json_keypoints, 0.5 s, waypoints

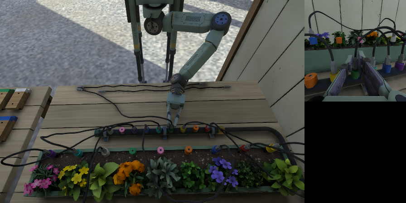R 823 60 94, 97 -22 2, -22 -97 -1, 14. Base. Camera 1123 -18 716, -56 -1 -83, 1 100 -2
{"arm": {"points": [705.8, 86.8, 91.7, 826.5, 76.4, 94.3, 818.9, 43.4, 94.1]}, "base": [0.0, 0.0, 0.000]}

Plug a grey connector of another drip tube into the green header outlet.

{"arm": {"points": [706.5, 86.4, 69.8, 825.6, 69.1, 69.4, 821.1, 49.6, 69.4]}, "base": [0.0, 0.2, 0.000]}
